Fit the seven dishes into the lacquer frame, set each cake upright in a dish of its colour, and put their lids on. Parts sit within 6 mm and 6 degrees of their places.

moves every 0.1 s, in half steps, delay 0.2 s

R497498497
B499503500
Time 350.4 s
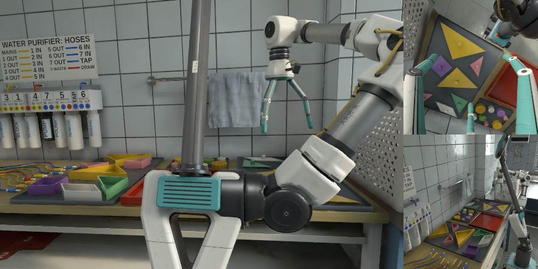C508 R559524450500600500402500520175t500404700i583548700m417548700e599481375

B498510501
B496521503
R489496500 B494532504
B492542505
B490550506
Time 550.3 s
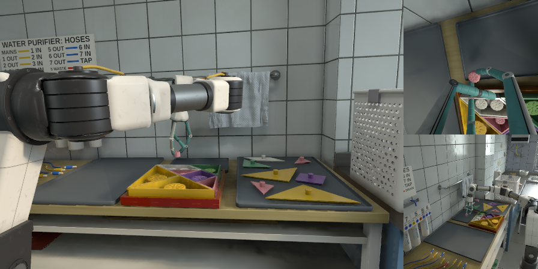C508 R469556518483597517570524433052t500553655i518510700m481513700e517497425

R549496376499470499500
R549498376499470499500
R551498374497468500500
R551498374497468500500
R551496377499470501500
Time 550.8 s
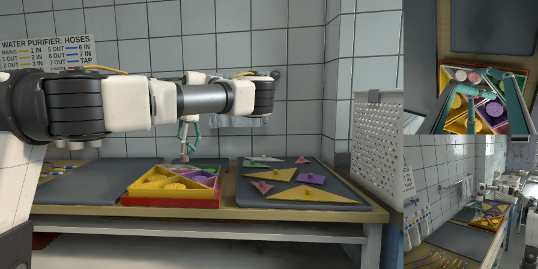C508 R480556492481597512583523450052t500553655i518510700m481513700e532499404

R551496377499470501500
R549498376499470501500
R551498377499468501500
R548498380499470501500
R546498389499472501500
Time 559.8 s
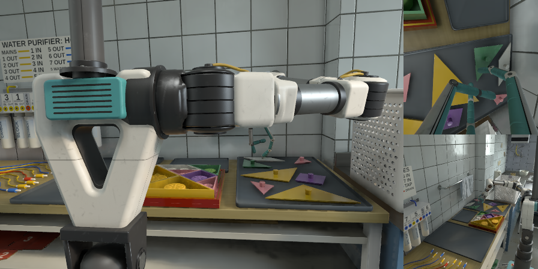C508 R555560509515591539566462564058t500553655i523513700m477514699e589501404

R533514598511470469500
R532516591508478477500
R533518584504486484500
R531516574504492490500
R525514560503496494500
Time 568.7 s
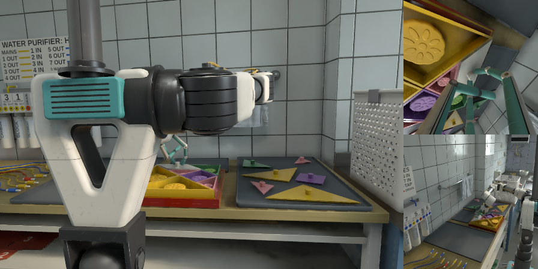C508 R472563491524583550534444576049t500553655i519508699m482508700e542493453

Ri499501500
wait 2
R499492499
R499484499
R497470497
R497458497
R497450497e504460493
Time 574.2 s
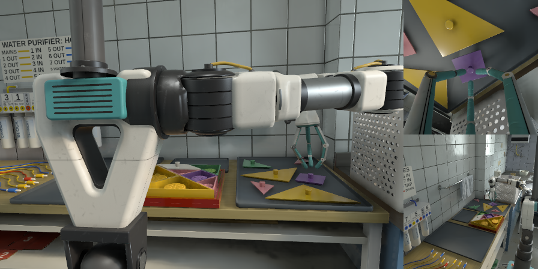C508 R596565473508599491599494516028t500480699i518511700m482510700e594497390

R497542497
R496532499
R497518497
hold
hold
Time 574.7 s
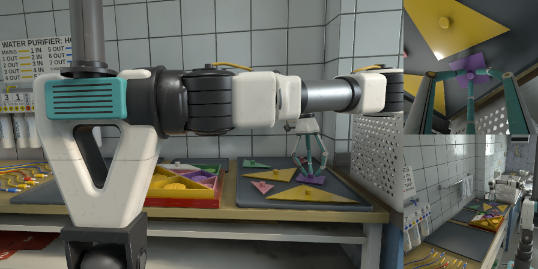C508 R596572473507599490599494515028t500480699i518511700m482510700e594499390

hold
Rt500505500i496497500m505497499
Rt500509500
Rt500504500m505497500
Ri497498500m504498500
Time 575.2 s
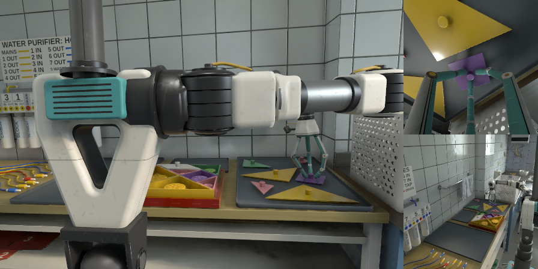C508 R596573473507599491599494515020t500485699i515509699m486508699e594499390

Rt500498500i497498500m504498500
Rt500499500i501500500m501500499
Rt500506498i495497498m508495497
Rt500512496i486492494m516491493
R497498500t500516495i481489492m521488491
Rt500512496i485491494m517490493
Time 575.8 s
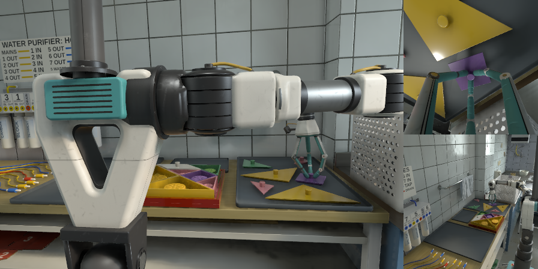C508 R596573472507599491599494515013t500487698i511506698m489507699e594499390

R497492500t500509498i488493496m513492495
R497482497
R497464497t500509497
R497442497
R494420497
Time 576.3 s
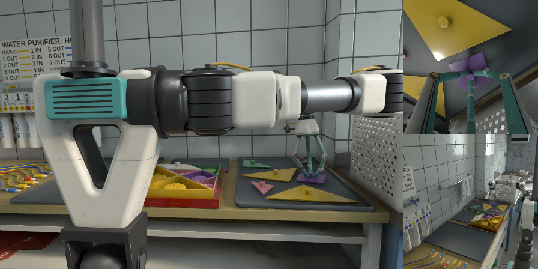C508 R596571472507599490599494515013t500487699i511506699m490507699e594499390

R490406499i487492494m514491494
R467408497500502500500t500512496i484491493m516490493
R433426492500506500500t500513495i482490492m518489492
R399450487500510500500t500514495m519488492
R377472484500512500500
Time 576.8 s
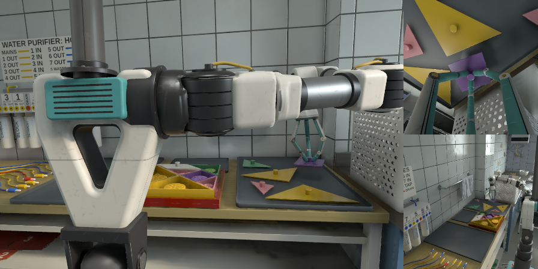C508 R592555472507599491599494514012t500488698i511506698m490507699e594495391

R367486483500514500500e495494517
R361494483500514500500e493496521
R361496483501514501500e491494527
R360496482500514503500
R360496482500514503500
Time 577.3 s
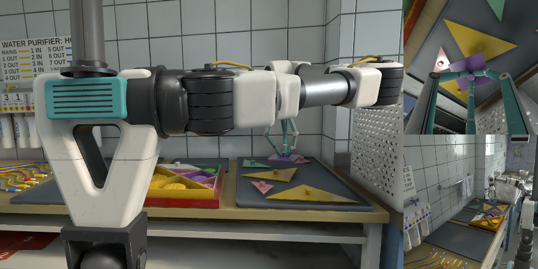C508 R565552470507599491600493504012t500488698i511506698m490507699e592494395

R360496482500514503500
R361498483501514501500
R361498483500514500500e470494563
R360498482499514501500e466494567
R360496482500514503500e462492569
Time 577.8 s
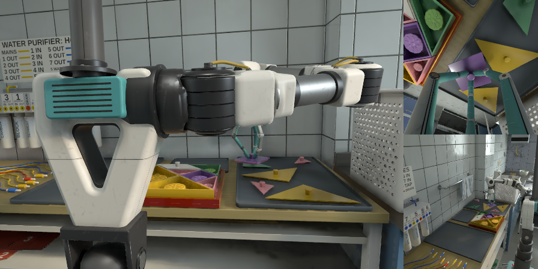C508 R536552467506599491600494494012t500488698i511506698m490507699e588493407

R361496483500514503500e458494570
R362496482501514501500e447492576
R368502482501514501500e444492573
R382514484501512501500
R406524488501510501500
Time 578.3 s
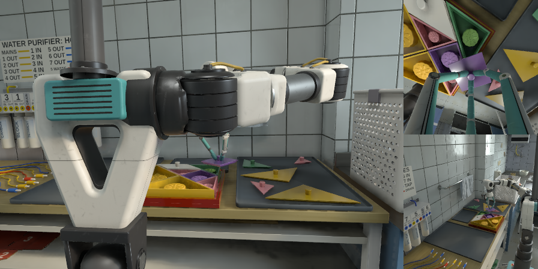C508 R506552465504599491599495484012t500488698i511506698m490507699e577491424

R438530490
R464528494499504501500
hold
hold
R499500499
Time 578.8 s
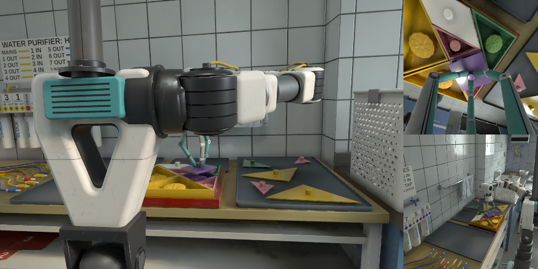C508 R493557463503599490598495479012t500488698i511506698m490507699e571493432

hold
hold
hold
R496502499503502500500
R496506499506504500500
R496514496
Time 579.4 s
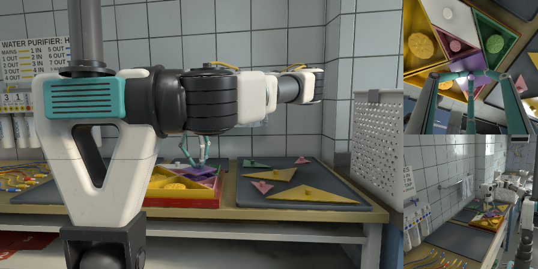C508 R493558463503600491598495479012t500488698i511506698m490507699e571493432

R496518496504504498500
R497520497
R497516497
hold
R499502499
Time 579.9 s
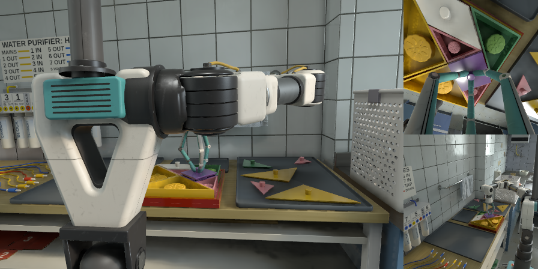C508 R493562463503600493597495477012t500488698i511506698m490507699e571494432

hold
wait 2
Rt500510497i486492495m514491494
Rt500503499i495497498m505497498
Rt500499500i501500500m499500500
Rt500499500i501501500m499501500
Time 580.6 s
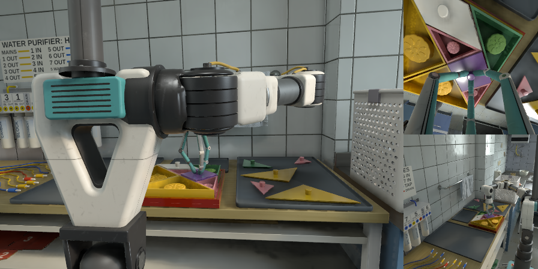C508 R493563463503600493597495477012t500487698i511506699m490507699e571495432

Rt500499500i501501500m499501500
Rt500498500i501501500m498501500
Rt500496500i503502500m497501500
Rt500498500
Rt500498500m497502500
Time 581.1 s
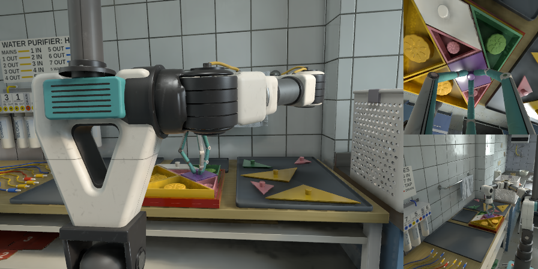C508 R493563463503600493597495477019t500484699i514508699m487508699e571495432

Rt500498500i502501500
Rm498501500
R497490497
R497478497
R497456497
R503440497t500499500
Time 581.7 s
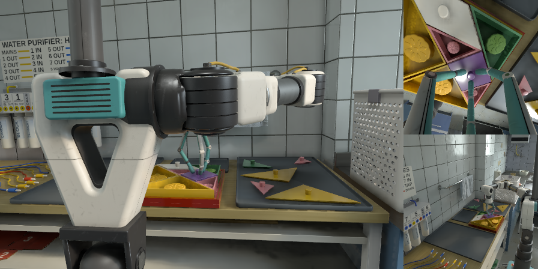C508 R493561463503600493597495477027t500480699i517510699m483510699e571494432

R531436494501500501500t500499501
R565444490
R599464484504498501500e573496409
R618482480504498501500e577504394
R628492479504496501500e578512381
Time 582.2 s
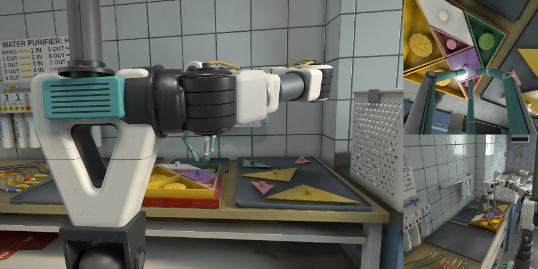C508 R502551462502600495597497477028t500479700i517510699m483510699e577491424

R631496479504496501500e569518378
R631498479504496501500i501500501e561518376
R630500480504498501500e551516377
R628508479504498501500
R620522482504498501500
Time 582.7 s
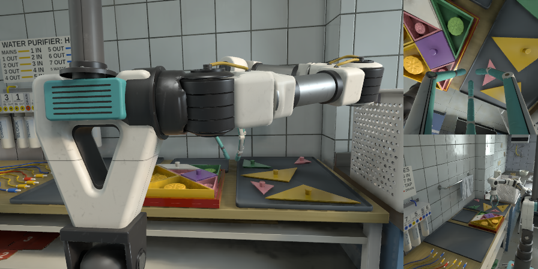C508 R530550458500600498598499479028t500479700i518510700m483510699e591493398

R589544485
R551564490501498499500
R520566494
R504554498
R499532499
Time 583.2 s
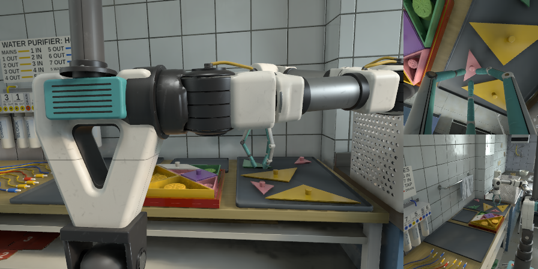C508 R547560455500600500598500480028t500479700i518510700m483510699e596498382

hold
hold
hold
hold
R499506499
R499518499
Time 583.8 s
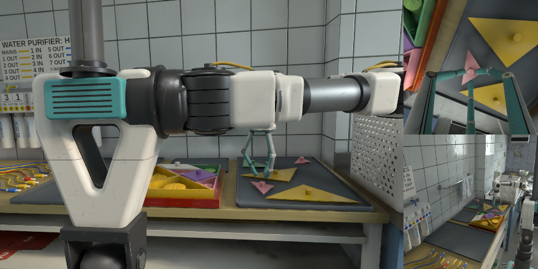C508 R547564455500600500598500481028t500479700i518510700m483510699e596499381

R499534499
R496542499
R496542499
R499532499
R499520499
